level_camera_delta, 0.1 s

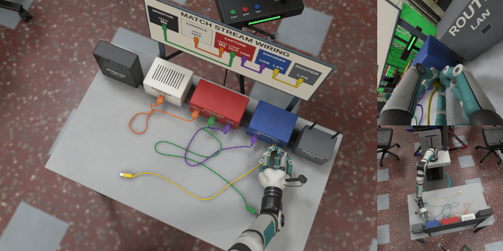R 304 1355 331, 19 24 95, -35 92 -16, 7, tips 0 -12 141, 9 -4 140, 4 6 139, -5 15 143, -12 -9 143. Base. Camera 1403, 0 95 30, 100 0 0

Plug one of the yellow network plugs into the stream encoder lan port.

R500501500500500500508t500492504i511498506m505509506r494500502l496504502 B500500500
